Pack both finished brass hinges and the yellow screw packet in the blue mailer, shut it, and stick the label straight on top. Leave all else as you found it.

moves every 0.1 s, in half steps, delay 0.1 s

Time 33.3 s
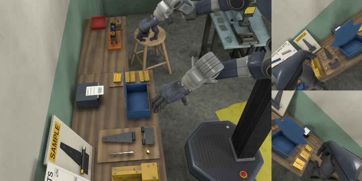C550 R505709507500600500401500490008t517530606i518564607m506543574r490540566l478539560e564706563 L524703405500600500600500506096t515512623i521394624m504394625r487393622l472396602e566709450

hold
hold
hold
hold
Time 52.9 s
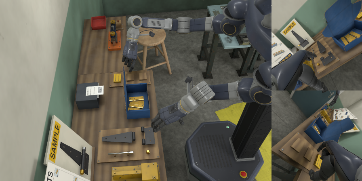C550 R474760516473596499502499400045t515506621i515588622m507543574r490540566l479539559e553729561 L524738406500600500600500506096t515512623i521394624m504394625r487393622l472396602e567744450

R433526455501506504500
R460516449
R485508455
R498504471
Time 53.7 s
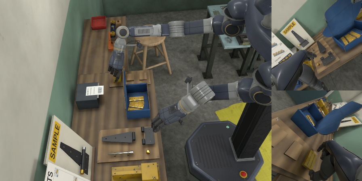C550 R461766506471596500499500400045t515506621i515588622m507543574r490540566l479539559e546726550 L524738406500600500600500506096t515512623i521394624m504394625r487393622l472396602e566744450

R501498498
hold
R502508499e498496499
R503524503e499502498
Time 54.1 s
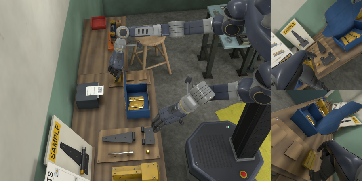C550 R461766505471596500499500400045t515506621i515588622m507543574r490540566l479539559e546726550 L524738406500600500600500506096t515512623i521394624m504394625r487393622l472396602e566744450

R503532503500498500500
R504530501
R504520499t500504494i500495492
Rt500505491
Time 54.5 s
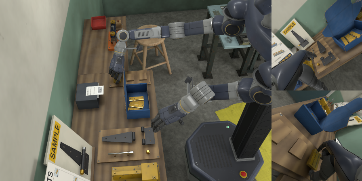C550 R461772506471596500500500400043t515507620i515586620m507543574r490540566l479539559e547728549 L524738406500600500600500506096t515512623i521394624m504394625r487393622l472396602e567744450

R504504499t500505492i500496493
Rt501505493i501496493
R502498499t500502502i500497501
Rt500504503i500494502m500500498r500500498l500500498
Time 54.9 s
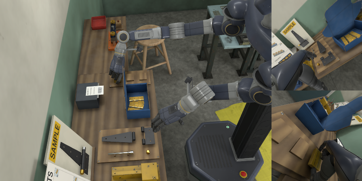C550 R461773506471596500500500400037t516511612i515583612m507543574r490540566l479539559e547728549 L524738406500600500600500506096t515512623i521394624m504394625r487393622l472396602e567744450

Rt500507503i501491502m500500497r500500497l501500497
Rt500508500m500500497
Rt500509499i501492498m500500497r500500497l501501498
R504496499m500500497r500500497l501500498
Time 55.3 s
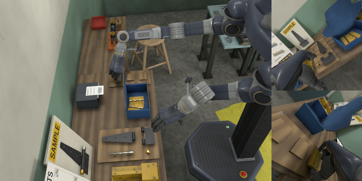C550 R461773506471596500500500400036t515511615i515581615m507543570r490540563l479540556e547728549 L524738406500600500600500506096t515512623i521394624m504394625r487393622l472396602e567744450

Rm500500497l500500498
Rm500500497r500500497l500500498
R502498499
Rm500500497r500501497l500501498
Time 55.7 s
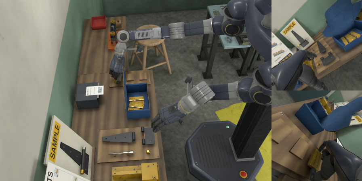C550 R461773506471596500500500400036t515511615i515581614m507544567r490540559l479540554e547728549 L524738406500600500600500506096t515512623i521394624m504394625r487393622l472396602e567744450

hold
hold
R504494499m500501498r500501498l500501498
R504480499
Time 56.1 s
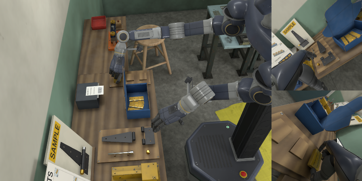C550 R461773506471596500500500400036t515511615i515581614m507544564r490541557l478541552e547728549 L524738406500600500600500506096t515512623i521394624m504394625r487393622l472396602e567744450

R504466505
R510454526m500501499r499502499
R522450546
R555452546500498500500e532506559
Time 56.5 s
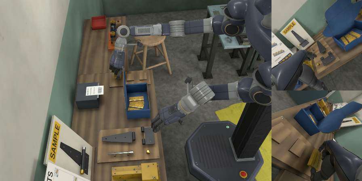C550 R463764511470596500500500400037t515511615i515581614m507545562r490543556l478542551e548726554 L524738406500600500600500506096t515512623i521394624m504394625r487393622l472396602e567744450

R589456532500494500500
R606460513500492500500
R606466492499492498500
R583476450e527522515
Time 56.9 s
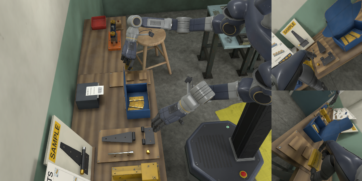C550 R483755515470595498505500400037t515511615i515581614m507545562r490543556l478542551e560733567 L524738406500600500600500506096t515512623i521394624m504394625r487393622l472396602e566744450

R556486413501496498500e499510490
R532492390e476502469
R517496382e465496458
R509498383e461492451
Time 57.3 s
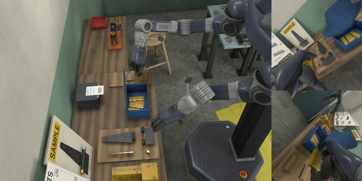C550 R491753494471596499506501400037t515511615i515581614m507545562r490543556l478542551e557734562 L524738406500600500600500506096t515512623i521394624m504394625r487393622l472396602e567744450

R507500383e459490445
R502502387
R501504396
R501504418
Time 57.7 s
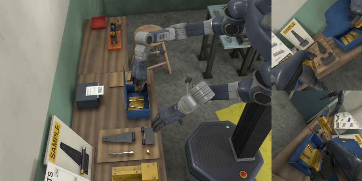C550 R491754469471596499506501400037t515511615i515581614m507545562r490543556l478542551e548731549 L524738406500600500600500506096t515512623i521394624m504394625r487393622l472396602e567744450

R501504446
R501500475
R502498493
hold
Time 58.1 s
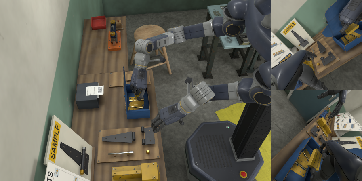C550 R491755462471596499506501400037t515511615i515581614m507545562r490543556l478542551e546731544 L524738406500600500600500506096t515512623i521394624m504394625r487393622l472396602e567744450

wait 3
R502500501
hold
hold
R502500499
hold
hold
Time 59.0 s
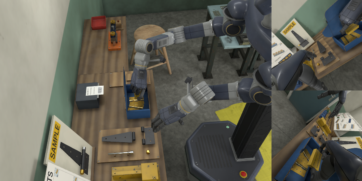C550 R491755462471596498506500400037t515511615i515581614m507545562r490543556l478542551e546731545 L524738406500600500600500506096t515512623i521394624m504394625r487393622l472396602e567744450

R498514501
R496534499
R493548498e508516498
R493552498
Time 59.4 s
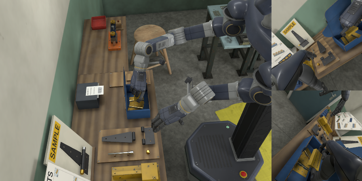C550 R490762462471596499506500400037t515511615i515581614m507545562r490543556l478542551e547733544 L524738406500600500600500506096t515512623i521394624m504394625r487393622l472396602e567744450

R494546500
R496536499
R498530501t502508499
R500524500t501506499i501494499
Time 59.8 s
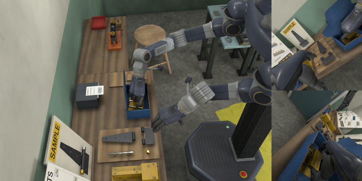C550 R488771462471596498506500400037t515511615i515581614m507545562r490543556l478542551e549737543 L524738406500600500600500506096t515512623i521394624m504394625r487393622l472396602e566744450

R500516500t500502500i500498500
Rt499499501i500501501
R502500499t499498504i500502504
Rt499497506i500503506
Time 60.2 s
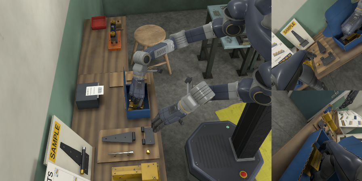C550 R488773462471596498506500400040t515509616i515583616m507545562r490543556l478542551e550738543 L524738406500600500600500506096t515512623i521394624m504394625r487393622l472396602e566744450

R502500499500502500500t500498505
Rt500499502i500502503m500499503r500499502l500499501
Rm500499506r501496503l501498505
R502494501t500499499r500499505l500499504
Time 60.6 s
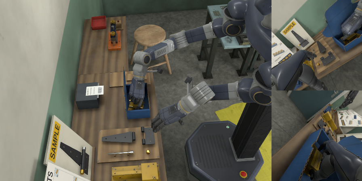C550 R488773462471596499506500400043t515508621i515586621m507545564r490542557l478541551e550738543 L524738406500600500600500506096t515512623i521394624m504394625r487393622l472396602e566744450

R506476500i500501500m500500506r500499504l501498504
R508454500m500500505r500500506l501499504
R513432500m500499505l501499504e483468507
R513418500r500500504
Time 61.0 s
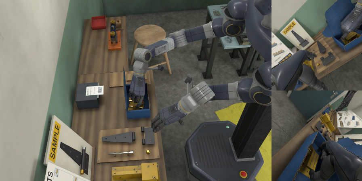C550 R489764462471596499506500400044t514507620i515587621m507544572r490540564l479539558e548735544 L524738406500600500600500506096t515512623i521394624m504394625r487393622l472396602e566744450

R513424500
R510444499l500500501
R506470500
hold
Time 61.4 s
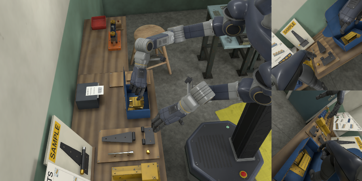C550 R491752462471596499506500400044t515507620i515587621m507543574r490540566l479539560e546729545 L524738406500600500600500506096t515512623i521394624m504394625r487393622l472396602e567744450

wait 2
Lm500501500
Li498500500m500515500r500508501l500501501
Li496500500m500547485r500538496l502520507
Li495500500m501555465r502563471l505552498
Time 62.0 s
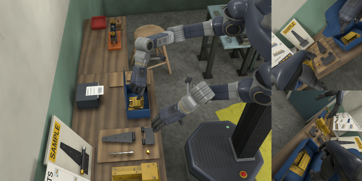C550 R491752462471596499506500400044t515506620i515587621m507543574r490540566l479539560e546729545 L524738406500600500600500506096t515512623i520394624m504404625r487399622l472397603e567744450

Lm502541453r502553450l507562471
Li498500500m502517465r502525452l505540452
Lr501504474l502513464
Ll500500483
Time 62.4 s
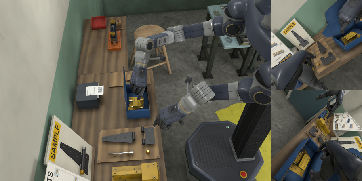C550 R491752462471596499506500400044t515506620i515587621m507543574r490540566l479539560e546729545 L524738406500600500600500506071t515512623i516396624m506455579r489460576l479462578e567744450

Lr500500498
Ri500501501 Lm500500499r500500498l500499497
Rt501495503i500505503 Ll501499499
Rt502490504i500510504
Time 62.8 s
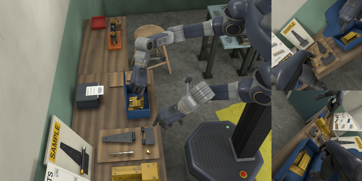C550 R491752462471596499506500400046t515505621i515590622m507543574r490540566l479539560e546729545 L524738406500600500600500506072t515512623i515394624m506457574r490460566l478461560e567744450

Rt500485503i501514502
Rt500487501i501512500
Rt501493500
Rt500497499
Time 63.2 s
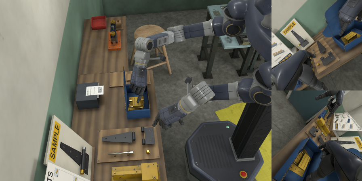C550 R491752462471596499506500400070t516489623i515604624m507543574r490540566l479539560e546729545 L524738406500600500600500506071t515512623i515394624m506457574r490460566l479461560e567744450

hold
hold
hold
R505494515493510496500t500504501i500498500 L483500505511494503500t500498500i500501500e494482516
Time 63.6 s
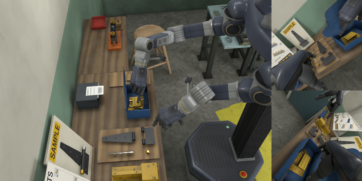C550 R491752462471596499506500400070t515488623i515604624m507543574r490540566l479539560e546729545 L524738406500600500600500506071t515512623i515394624m506457574r490460566l479461560e567744450

R510490533485522490500t500515502i500490501 L459500510523488508500t500490501i500509501e491462532
R512484555476538482500t500517501i500488500 L433500520537482512500t500487501i500512501e487454533
R517480570468550476500t500513500i500491499 L412502528548476515500t500485501i500516501e487456527
R517480580465556475500t500511500i500490500 L399504532557472517500t500487500i500514500e488460522
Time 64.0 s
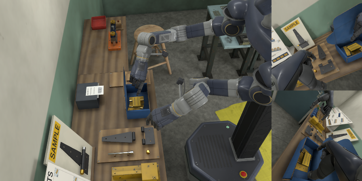C550 R494749473481597488478484404047t515505624i516591625m507543574r490540566l479539560e554737554 L509739411492596526598503519052t515499624i515408625m506457574r490460566l479461560e564735456

R514478583463558473500t500514500i500487500 L395504533560470520500t500487500i500513500e491462519
R508478583462560471500t500514500i500487500 L396504531558470520500t500486500i500513500e496474514
R502480583462560471500i500489500 L402504529556472519500t500496500i500503500l500500499e498484509
R493480581463558473500t500502500i500497500l500500499 L423506523544478514500t501488499i501511499m500500498r500500498l500500498
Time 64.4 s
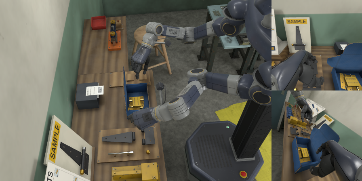C550 R495744490491594466435469431025t515519624i516576625m507543574r490540566l479539560e570748562 L486739420472575560591502541029t515484624i515423625m506457574r490460566l479461560e562729459

R486482579465558473500i500498500l500501500 L448504515530484510500t500498500i500504500m499500500r500499500l500500499
R481482570464558471500t500499500i500497500e535520506 L475500507514490506500t499498500i499503500m500500501r500500501
R475484557462558471500t500505499i500492499m500500499r500500499l500500499e525516501 L494500502505496503500t500496500i500504500m500500501r500500501
R463488532463558473500t500502500i500498500m499500500r500499500l501500500 Lt501485497i501514497m500500497r500500498l500500498
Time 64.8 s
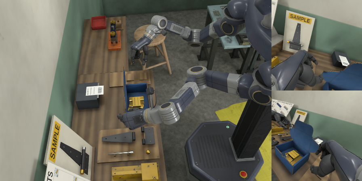C550 R492741504490584447409471470024t515519624i516573625m507543574r490540566l478540560e577753563 L478739422464564567588500547023t515481624i515427625m506457574r490460566l479461559e562727460

R453494503465558473500i500502500r500500501 Lt500497500i500503500m500499500r500500499l500500501
R444498479465558473500m500500501r500500501l500500501 Lt499504501i499494501m500500501r500500501
R440500468465556475500
R451500469473544481500 Lr500500501
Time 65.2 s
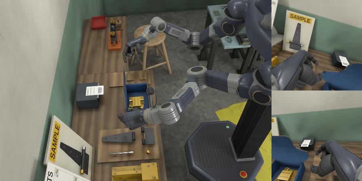C550 R478739503478569431403492523022t515521624i516573625m506543574r490540566l479539560e574755556 L478740422464564567588500548020t515478624i515428625m506457574r490460566l478461560e562728460

R468500476482530489500 L504498499
R485500486490516495500
hold
hold
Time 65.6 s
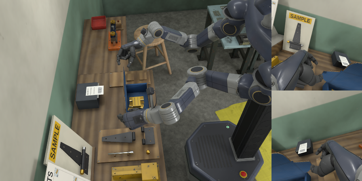C550 R473739500472564429407500537022t515521624i516573625m506543574r490540566l478539560e571755553 L478739422464564567588500548022t515479625i515427625m506457574r490460566l478461560e562728460

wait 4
R503498497
hold
hold
hold
R502508485t500506500i500496500 L501510512t501493500i500505500
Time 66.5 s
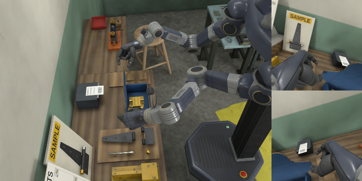C550 R474739500472564429407500537022t515521624i516573625m506543574r490540566l478539560e571755553 L478739422464564567588500548022t515479625i515427625m506457574r490460566l478461560e562728460

R504520472t500510500i500492500 L501520525t500489500i500509500
R504526465t500512500i500489500 L501526531t500488500i500512500
R504526465t500505500i500490500e501506489 L501526531t500495500i500506500
R504522470t500504500i500495500 L501522525t500497500i500506500
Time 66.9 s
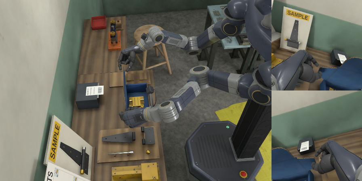C550 R474745493472564429407500537006t515532625i516563625m506543574r490540566l478539560e571757550 L478745429464564568588500548005t515467625i515437626m506457574r490460566l478461560e567731464

R504516478t499504500i500495500 L499516519t501495499i501505499m500500499r500500499l500500499
R504510484i500495500 L501510512t500497500i500504500m500499500r500500499l501500500
Rt500505500 L502504506t500495500i501505500m500500501r499500500
Rt500505500i500495500 Lt499496500m500500501r500500501
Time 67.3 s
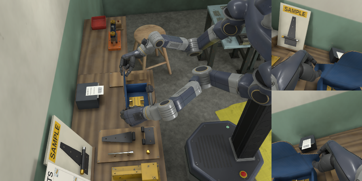C550 R474747490472564429407500537000t515536625i516557626m506543574r490540566l478539560e572758549 L478747432464564567588500548000t515464625i516442626m506456574r490460566l479461560e569732465

Rt500505500i500495500 Lt500495500i501506500
Rt500506500i501494500 Lt500495500i500505500
Rt501504498i501496498r500500499 Lt500496498i500504498m500500499r500500499
Rt501510496i501491496m500500498r500500498l501500498 Lt501491496i501508496m500500497r500500497l500500498
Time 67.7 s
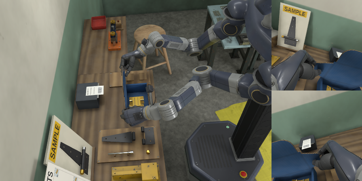C550 R474747490472564429407500537000t515538626i516555626m506543574r490540566l478539560e572758549 L478747432464564567588500548000t515462625i516445626m506457575r490460566l479461560e569732465

Rt502515494i502489495m500500497r500500497 Lt501486494i502512494l500500497
Ri502491496m500500497r500500497l501500497 Lt502487495m500500497r500500497
R504498499502504499500t501515495i501493496m500500497r500500497 Lt502489496m500500497r500500497l501500497
R506498498502514499500m500500497r500500497l501500497 L506498498500488500500m500500497r500500497
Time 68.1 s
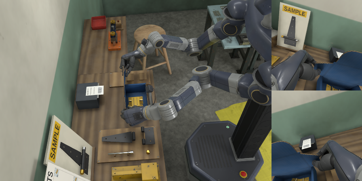C550 R474747490471564429407500537000t515537625i517551625m506543571r490540563l479539557e572758549 L478747432464564568588500548000t515460624i516446625m506456571r490460562l479461557e569732465

R509500495500526500500t501516494m500500497r500500497 L511500501500472500500i502511496m500500497r500500497l501499498e535496535
R513498496500536500500 L515498502498464501500m500500497r500500497l500500498e548494544
R516498497500540500500t502512496i502489496m500500497r500500497l500500498 L516496504498462501500e553490545
R517498493501540502500 L516498506501460502500m500500497r500499497l500500498e555486544
